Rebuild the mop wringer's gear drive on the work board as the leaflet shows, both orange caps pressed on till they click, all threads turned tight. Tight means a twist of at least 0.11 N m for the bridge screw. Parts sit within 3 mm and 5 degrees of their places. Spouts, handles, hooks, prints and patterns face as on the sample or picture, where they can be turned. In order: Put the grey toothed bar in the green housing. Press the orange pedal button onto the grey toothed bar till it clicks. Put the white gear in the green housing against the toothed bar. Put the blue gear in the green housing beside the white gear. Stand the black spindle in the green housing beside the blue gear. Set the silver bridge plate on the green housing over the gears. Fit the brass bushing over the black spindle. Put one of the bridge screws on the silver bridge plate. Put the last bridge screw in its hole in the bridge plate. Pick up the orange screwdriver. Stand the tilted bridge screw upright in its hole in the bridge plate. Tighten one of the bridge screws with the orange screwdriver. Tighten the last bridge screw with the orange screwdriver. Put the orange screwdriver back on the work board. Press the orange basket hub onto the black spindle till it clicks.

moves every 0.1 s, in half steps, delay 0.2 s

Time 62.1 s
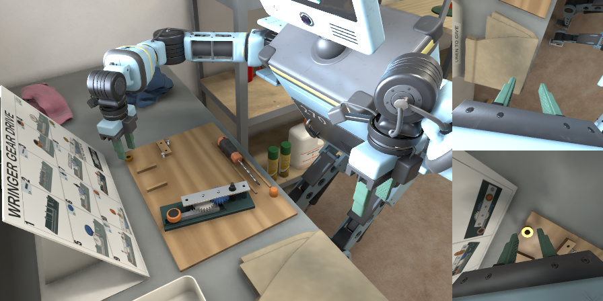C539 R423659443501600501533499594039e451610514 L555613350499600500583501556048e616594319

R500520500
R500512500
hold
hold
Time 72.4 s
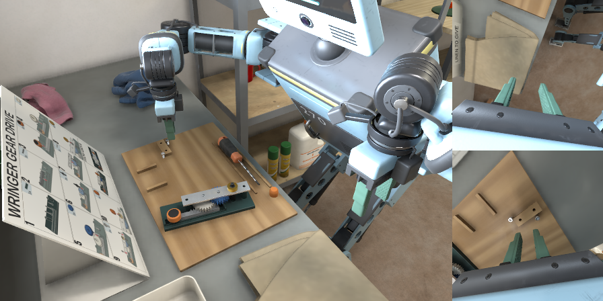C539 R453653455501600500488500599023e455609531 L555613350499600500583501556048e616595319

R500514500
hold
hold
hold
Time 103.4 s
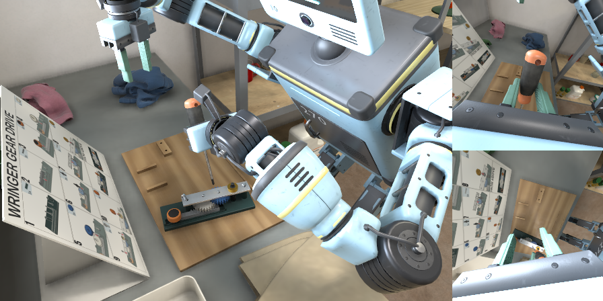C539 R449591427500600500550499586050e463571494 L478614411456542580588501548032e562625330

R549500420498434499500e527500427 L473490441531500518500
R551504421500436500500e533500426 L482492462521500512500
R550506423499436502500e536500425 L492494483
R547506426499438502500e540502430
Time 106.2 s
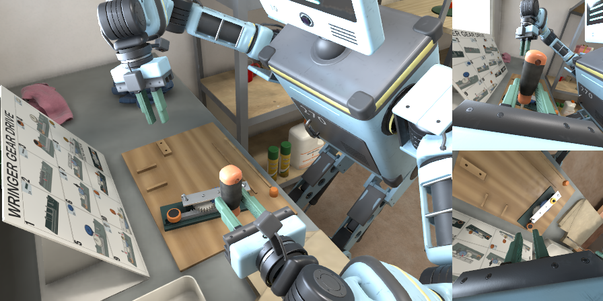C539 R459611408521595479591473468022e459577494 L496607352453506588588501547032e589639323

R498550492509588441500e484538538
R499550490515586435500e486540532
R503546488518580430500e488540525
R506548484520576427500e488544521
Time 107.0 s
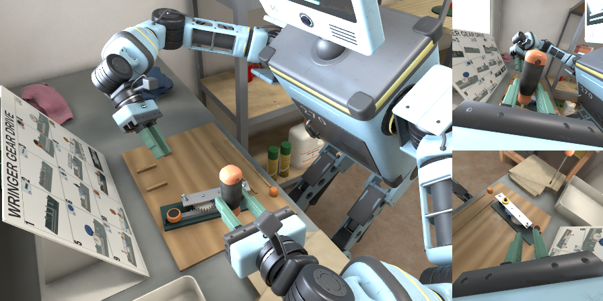C539 R460632404553567447459465416022e453596507 L496607353453506588588501547032e589639323

R520540475493516457500e500596500
R520538475486504474500e504586493
R518534476487502484500e507570490
R515526481491500492500
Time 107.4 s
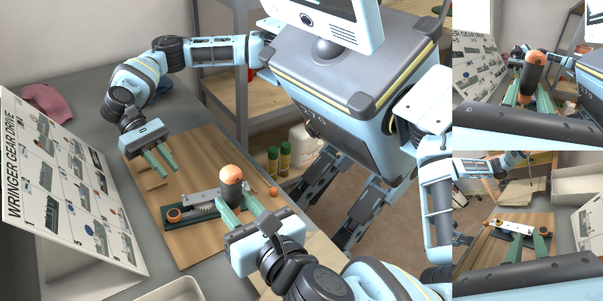C539 R463641399562545436429500430022e451616508 L496607353453506588588501547032e589639323

R513518487
R509510494
R504504498
hold
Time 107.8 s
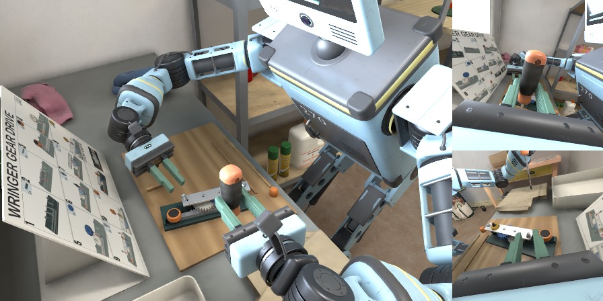C539 R467647395565536433428501430022e452626506 L496607353453506588588501547032e589639323

hold
hold
R505506496499504502500
R510512492499508502500
R510514492500506500500
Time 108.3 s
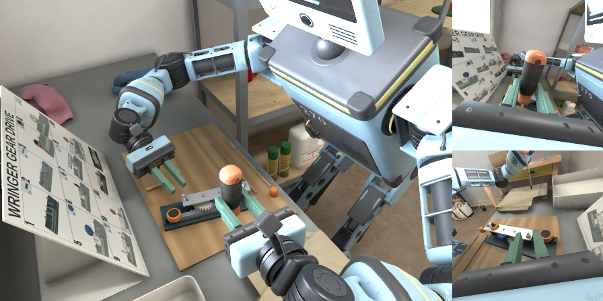C539 R467647395565536433428501430022e452627505 L496607353453506588588501547032e589639323

R508510491500504500500
R507508490
R507506493
hold
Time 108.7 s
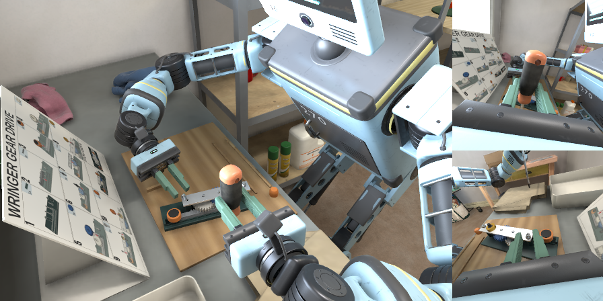C539 R469650393562536431425500433022e452628506 L496607353453506588588501547032e589639323

hold
R500500500500500500494
hold
R500500500500500500494
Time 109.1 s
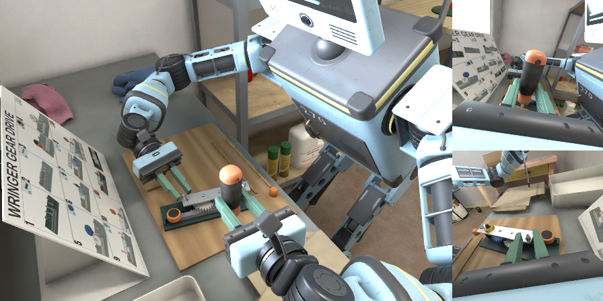C539 R470650392562536430425500434022e452628506 L496607353453506588588501547032e589639323

hold
R500500500500500500497
hold
R500500500500500500497
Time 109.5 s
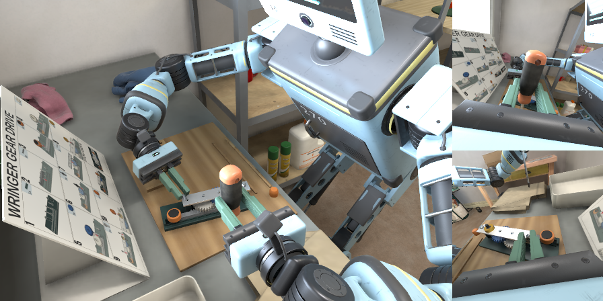C539 R470650392562536430425500434011e452628505 L496607353453506588588501547032e589639323

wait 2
R500494500
R500486500501498503500
R502482501494492520500
R503482499487482542500
R504482501478468565500
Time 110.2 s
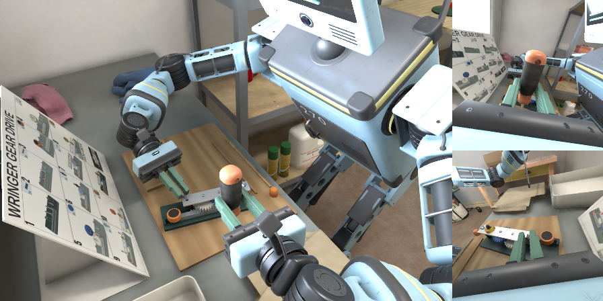C539 R470649392562537431426500433010e452627505 L496607353453506588588501547032e589639323

R506484502473454583500e495456479
R506488502472444588500e496452473
R506490502476438585500
R503492502479434582500
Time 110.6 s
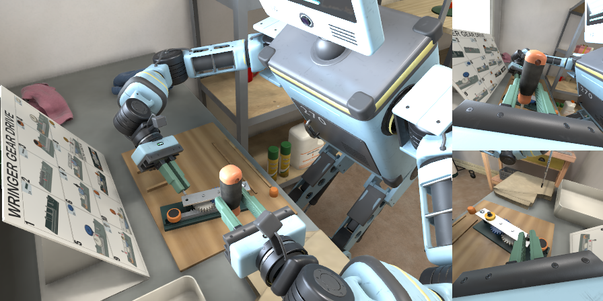C539 R471645392557553437451460422010e451621503 L496607353453506588588501547032e589639323

R502492501482428580500
R499494502486422575500e505458453
R499496502489418570500
R499496502495412564500
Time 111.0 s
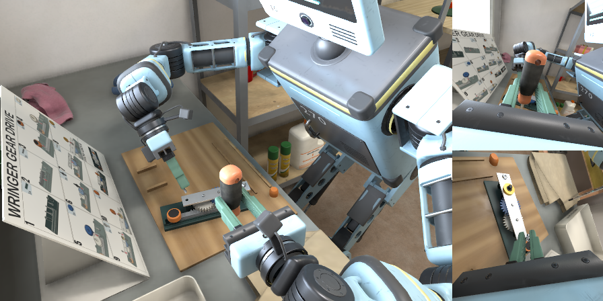C539 R472644393544576452525438425010e451613495 L496607353453506588588501547032e589639323

R499496502500410560500e514466447
R498500499504406555500
R498502499507404551500e520468446
R499502497511402544500
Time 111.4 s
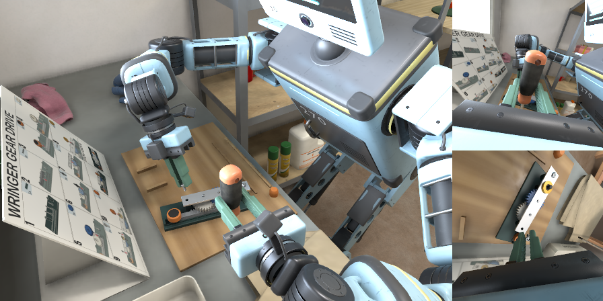C539 R471643393527592471587463467010e454605485 L496607353453506588588501547032e589639323

R498502496516400537500e526472443
R498506496516398530500
R496508495513398521500
R496512495507398512500e510504478
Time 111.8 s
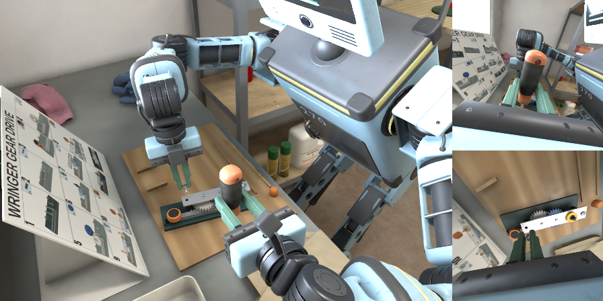C539 R471643392509599492593495535010e458599473 L496607353453506588588501547032e589639323

R496510495502398504500e505502489
R498512496501398503500e502506494
R499514497500400500500e499512497
R499514497500410500500
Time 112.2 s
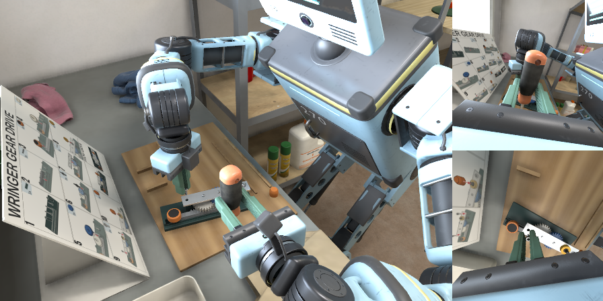C539 R470645391501600500543499590010e461599467 L496607353453506588588501547032e589639323

R499510497500424500500
R499508497500444500500
R501506498500462500500
R501502498500480500500
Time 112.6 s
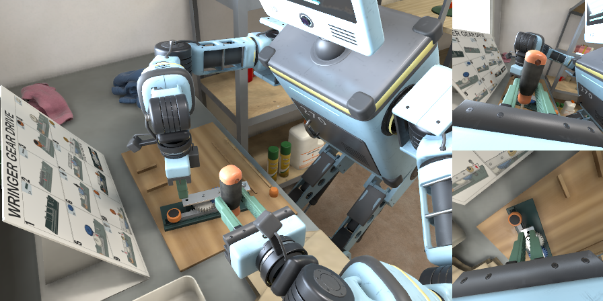C539 R470648391500600500479500598010e461601466 L496607353453506588588501547032e589639323

hold
R500500500
hold
hold
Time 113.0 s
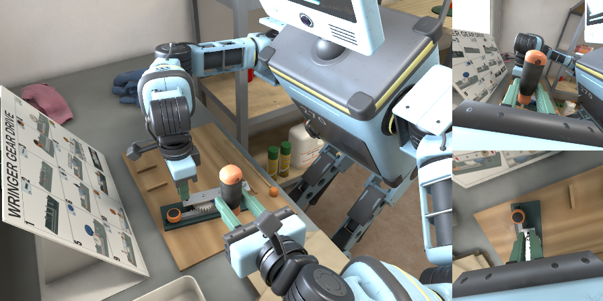C539 R470649390500600500462500592010e461602466 L496607353453506588588501547032e589639323

R499502502
R499504502
R499506502
R500506500
R498506499
R500506500
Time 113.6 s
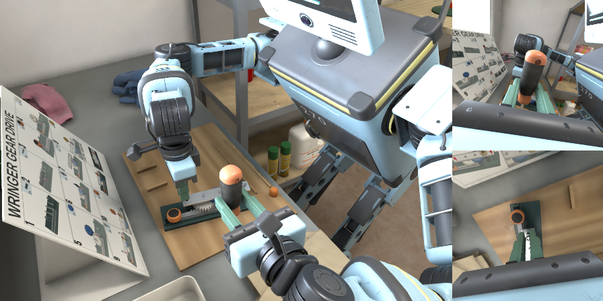C539 R470649391500600500462500592010e461603466 L496607353453506588588501547032e589639323

R500506500
hold
hold
hold
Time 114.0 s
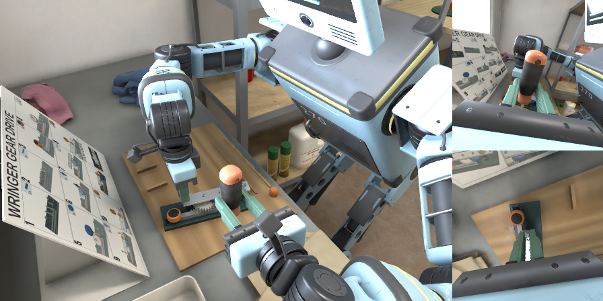C539 R470651391500600500462500592010e461603466 L496607353453506588588501547032e589639323

hold
R500504500
R500508500
R500512500
R500512500
hold
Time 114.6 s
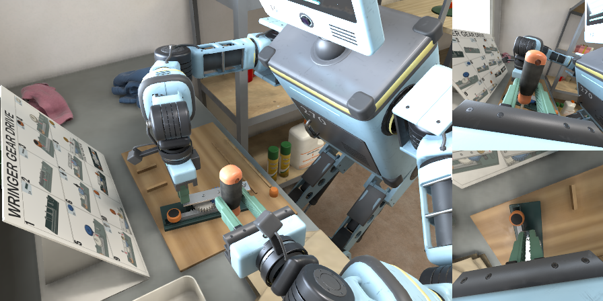C539 R470652390500600500462500592010e461604466 L496607353453506588588501547032e589639323

hold
R501504503500534500500e498496506
R499504504500568500500
R499504504500584500500
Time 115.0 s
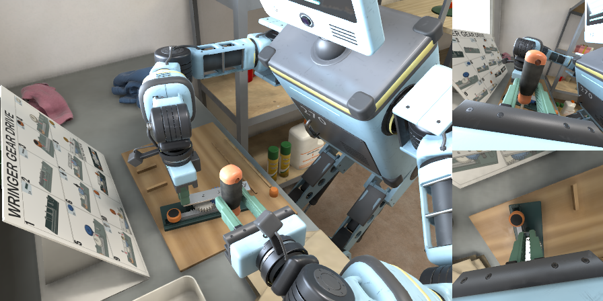C539 R470653390500600500462500592010e461605466 L496607353453506588588501547032e589639323

R501504506500586500500e497498508
R501504506500586500500
R501504506500586500500e497496508
R502504504500586500500
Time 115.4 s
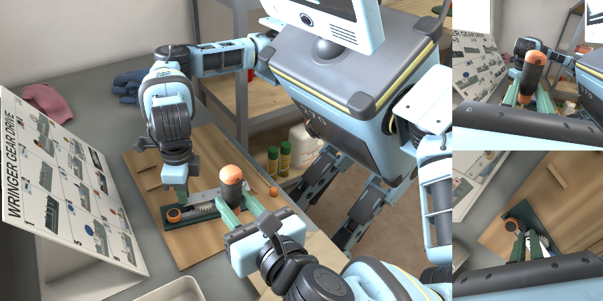C539 R470653391500600500516500599010e460604467 L496607353453506588588501547032e589639323

R502504504500580500500
R502504501500550500500
R502504501500520500500e501492498
hold
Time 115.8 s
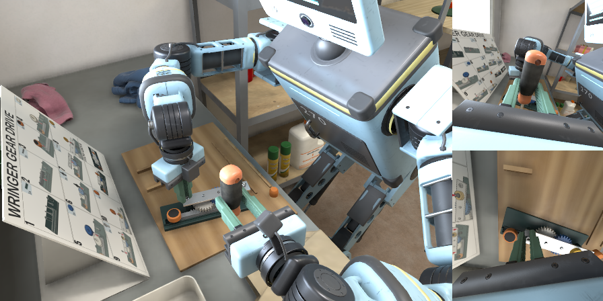C539 R470653392500600500570500571010e460603468 L496607353453506588588501547032e589639323

R500504500
R500504500501500498506
hold
hold
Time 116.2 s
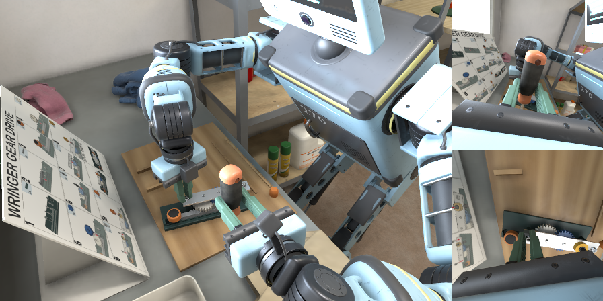C539 R470653392500600500576500565010e460602468 L496607353453506588588501547032e589639323

hold
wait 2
R500486500
R500466500500496500534
R501436498500476500500
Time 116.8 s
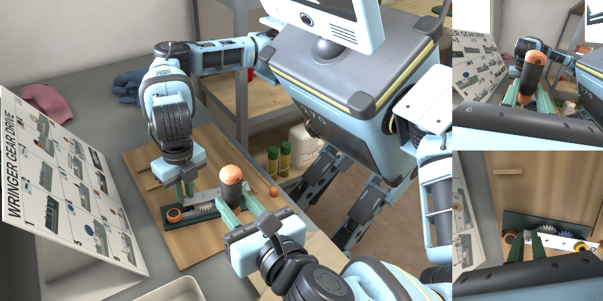C539 R470653392501600500576499565016e460602468 L496607353453506588588501547032e589639323

R503416499500454500500
R504402498500440500500
R503400499500434500500 L498500503
R503400499500432500500e523438491 L487502520
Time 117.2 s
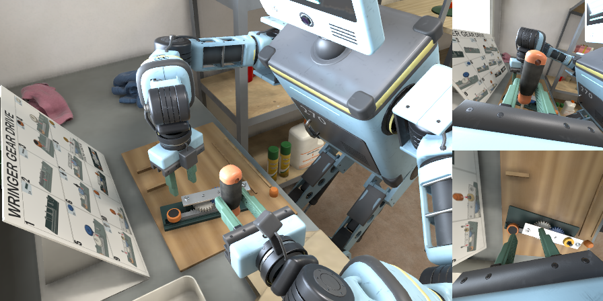C539 R470641392501600500564499577050e461597468 L496607353453506588588501547032e589639323

R501400498500430500500e529430493 L473504540
R501398498500430500500e532438488 L461506558
R504400498500430500500e534450482 L453508570
R504400498500430500500e538456480 L451508573
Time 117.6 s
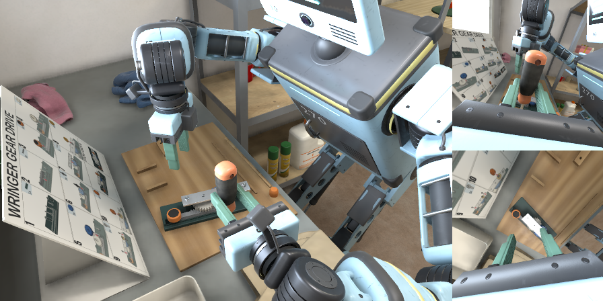C539 R470619392501600500519500598050e466585466 L494607357453506588588501547032e587640323

R503404499500432500500e542456477 L451506573
R503426499500448500500e538462480 L451506573
R501450498499466502500e529468488 L451506573
R498476499499482502500e517482497 L451508573498498499500
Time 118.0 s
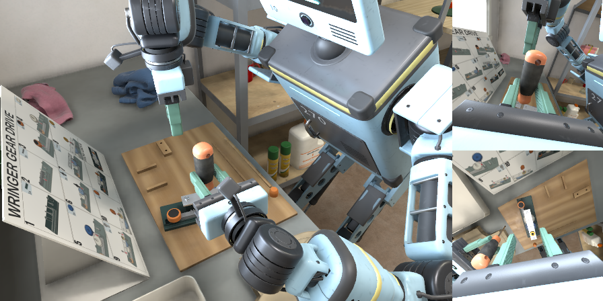C539 R471598391501600500468500595050e474574461 L483609372453506588588501547032e578642327

L453508570
L463506555
L477502535
L489502517
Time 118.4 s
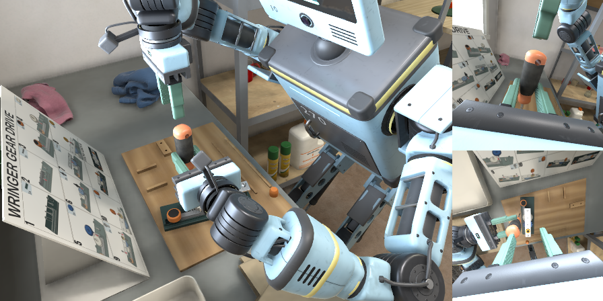C539 R471591391500600500453500588050e478570460 L473610388453507588588501547032e568642331

hold
hold
hold
hold
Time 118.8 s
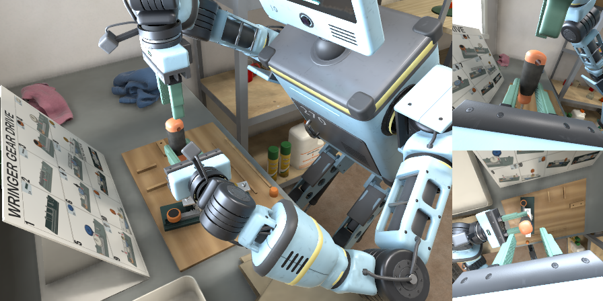C539 R471591391500600500453500588050e478570460 L470611393452507588588501548032e564642334

R499524494
R497546491
R496558492
R498556496
R500556500e476522510 L500498500
